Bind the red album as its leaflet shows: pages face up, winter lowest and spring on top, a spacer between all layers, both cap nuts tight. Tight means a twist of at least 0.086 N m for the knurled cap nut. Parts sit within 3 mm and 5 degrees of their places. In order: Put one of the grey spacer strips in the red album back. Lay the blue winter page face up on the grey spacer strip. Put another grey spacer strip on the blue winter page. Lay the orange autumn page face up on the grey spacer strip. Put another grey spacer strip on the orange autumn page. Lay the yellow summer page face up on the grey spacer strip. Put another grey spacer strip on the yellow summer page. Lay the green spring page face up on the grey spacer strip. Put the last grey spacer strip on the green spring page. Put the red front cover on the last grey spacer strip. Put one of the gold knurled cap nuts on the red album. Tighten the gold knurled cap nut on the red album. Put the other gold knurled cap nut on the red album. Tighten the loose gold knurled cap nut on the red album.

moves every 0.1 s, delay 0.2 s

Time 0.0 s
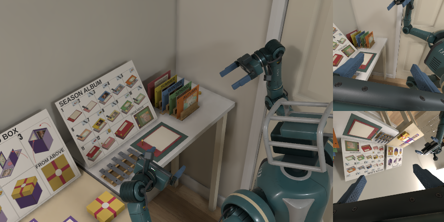C538 R555710560417547471525484404110e619755589 L499734481548524584582522447110e497782399

hold
R500499500 L500499500
R500496500e500496500 L500496500e500496500
R500492500e500492500 L500491500e500492500
R500487500e500487500 L500487500e500488500
R500484500e500484500 L500484500e500484500
R500480500e500480500 L500480500e500480500
R500477500e500477500 L500477500e500476499
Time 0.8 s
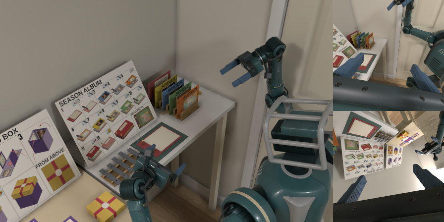C538 R555706560417547471525484404110e619752589 L499731481548524584582522447110e497778398

R500475500e499475499 L500475500e500474499
R500475500e499475499 L500475500e500474499
R500477500e500478500 L500478500e500478500
R500478500e500478500 L500478500e500479500
R500479500e500479500 L500478500e500478500
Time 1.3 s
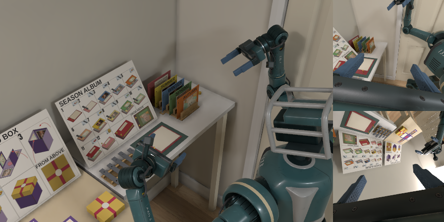C538 R555694561417547471525484404110e618739589 L499718481548524584582522447110e497765398

R500479500e500479500 L500478500e500478500
R500479500e500478500 L500479500e500479500
R500479500e501479500 L500480500e500481501
R500479500e500479500 L500479500e500480500
R500480500e500480500 L500480500e500480500
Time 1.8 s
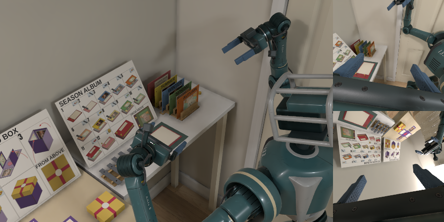C538 R555682561417547471525484404110e618727589 L499706481548524584582522447110e497753398

R500480500e500481500 L500481500e500481500
R500481500e500481500 L500481500e500481500
R500481500e500481500 L500481500e500481500
R500481500e500481500 L500481500e500481500
R500481500e500481500 L500481500e500481500
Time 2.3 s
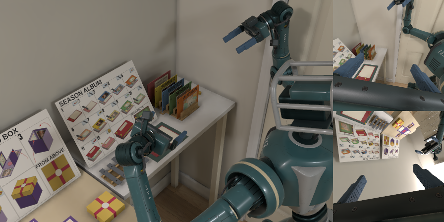C538 R555671561417547471525484404110e618716589 L499695481548524584582522447110e497742398

R500482500e500482500 L500482500e500482500
R500482500e500482500 L500482500e500482500
R500482500e500482500 L500482500e500482500
R500482500e500482500 L500482500e500482500
R500483500e500483500 L500483500e500483501
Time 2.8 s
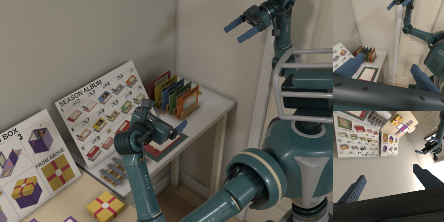C538 R555660561417547471525484404110e618706589 L499685481548524584582522447110e497732398

R500481500e500481500 L500481500e500481500
R500482500e500482500 L500482500e500482500
R500482500e500482500 L500482500e500482500
R500482500e500482500 L500482500e500482500
R500481500e500481500 L500481500e500481500
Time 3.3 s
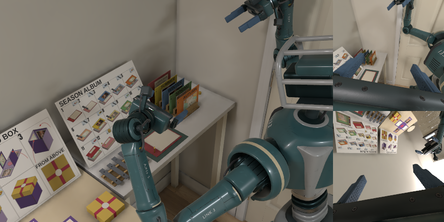C538 R555651561417547471525484404110e618696589 L499676481548524584582522447110e497722398

R500481500e500481500 L500481500e500482500
R500482500e500482500 L500482500e500482501
R500483500e501483501 L500483500e500484501
R500486500e501486501 L500486500e500487502
R500490500e501489501 L500489500e501490501
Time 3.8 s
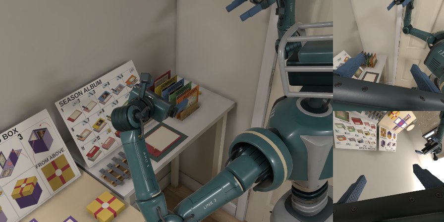C538 R555640561417547471525484404110e618686589 L499665481548524584582522447110e497712398

R500493500 L500493500e501493500
hold
hold
hold
hold
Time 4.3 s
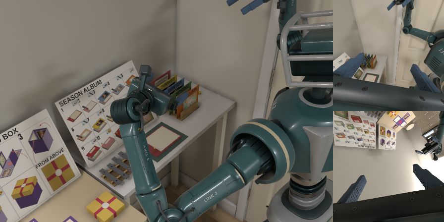C538 R555636560417547471525484404110e619681589 L499660481548524584582522447110e497707399

R498499500500500500460 L499501501500499500460
R487500499498501502460e503500501 L495511504499496499460
R474502498497503503460e502503501 L490523508497493498460
R461505497495505505460 L485535510495489497460
R452506494494506507460 L482544511493485497460
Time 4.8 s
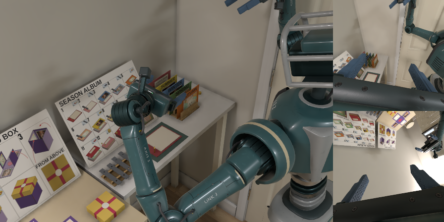C538 R551636560416545471524483404094e619681589 L498663483545525586584520450097e497709399

R448508492494506509462 L481548509491484498460
R448509491495505510500 L481547507490484499460
R450510489496504510500 L482547506489485499463
R451511486497504511500 L482547505489485499500
R453513482497503512500e474526483 L481548504489485498500
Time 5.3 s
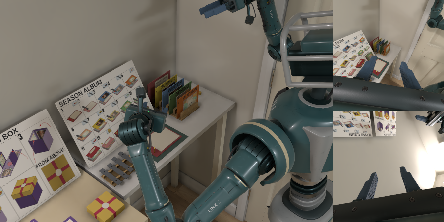C538 R525640556408530476518477404049e611688586 L488687487521537591596511473052e504724399

R455515478497502513500e476528482 L480548503490485498500
R458517474498500514500e479530481 L480549502490485498500
R463518471498499514500e480532478 L480549503490485497500
R468520466498497514500 L480549505490485497500
R473522462498495514500 L479549506490484497500
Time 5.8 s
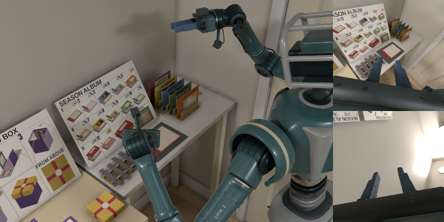C538 R501648544403507477521476405043e598701578 L478714489498554584600504499028e512731396

R479525461498493514500 L478549508491484496500
R485527461497492513500 L478547511492484496500
R490532461496491511500 L477546514492484496500
R495535463494490509500 L476545517492484495500
R499540470492489507500 L475541519492484495500e481503525
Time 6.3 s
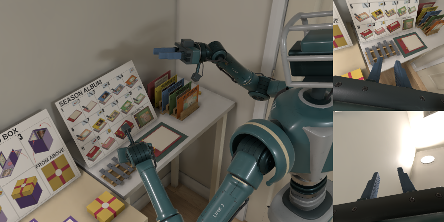C538 R489661523408481466538479410043e591720564 L466741494480568571596500528028e513732395

R502544477491489504500 L474538520491484494500e482510534
R503544487489491501500 L474535519491485494500e484513540
R504543495488493499500 L474530518490486494500e486513543
R504544503487495496500 L475526515490486493500
R504545509486496494500 L476522514490486492500
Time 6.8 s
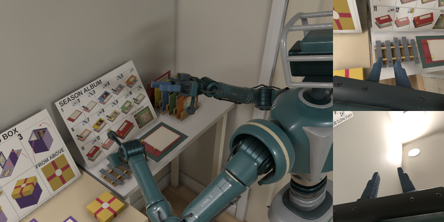C538 R490684510417467455555468423043e597731562 L453763504470581551584497554028e504734409

R505545512485497493500e514498512 L478518512490487492500
R505544515485499493500 L481514509490488492500
R506545514484500493500 L486509507491490494500
R506540513485500493500 L491505505493493496500
R504524508491500495500 L495502502496496498500
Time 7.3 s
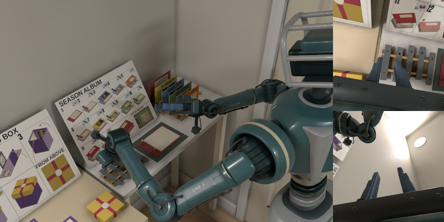C538 R492709516415465460553442438043e605729571 L441774510474593527569498573028e498736433

R501507502 L498500500499499499500
hold
hold
R504516504493502497500 L503507499
R508533508486503494500 L505515497
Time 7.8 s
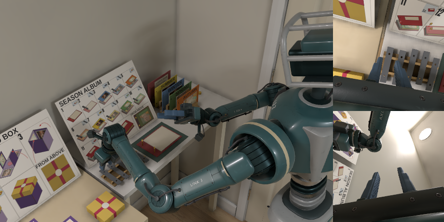C538 R494717519413465464549432445043e609733571 L439774511475595521565500576028e496735439

R510539507483503494500 L506519496
R510537503483503495500 L506519496500501500500
R510535497484504495500 L504516498
R511534493484506494500 L501513499
R512531488484507494500 L500511500
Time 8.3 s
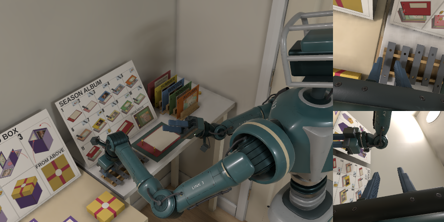C538 R498734521409466478540416463043e615743566 L442783509476595521566500575028e498738437

R511528485485507495500 L500510499
R506517489491504497500 L500506500
R502506496
hold
R500500500500500500500
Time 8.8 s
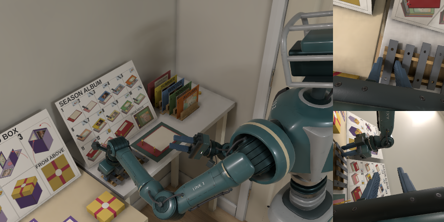C538 R503747515404471495530406481043e622756552 L442787509476595521566500575028e500739437

L501499500500500500485
hold
hold
hold
hold
